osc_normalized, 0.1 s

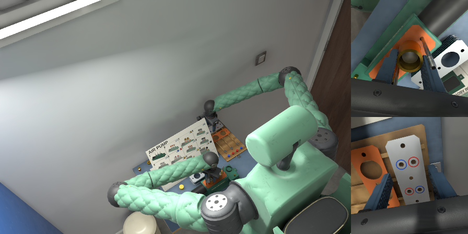R 777 -227 55, 0 0 -100, 100 0 0, 59. L 443 25 100, 0 0 -100, 87 50 0, 38. Base. Camera -205 496 1636, 58 -28 -76, -53 -84 -10

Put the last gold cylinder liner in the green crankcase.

[0.000, 0.000, 0.000, 0.000, 0.000, 0.000, -0.08, -0.001, 0.006, -0.006, 0.004, -0.001, 0.000, 0.11, 0.000, 0.000, 0.000]
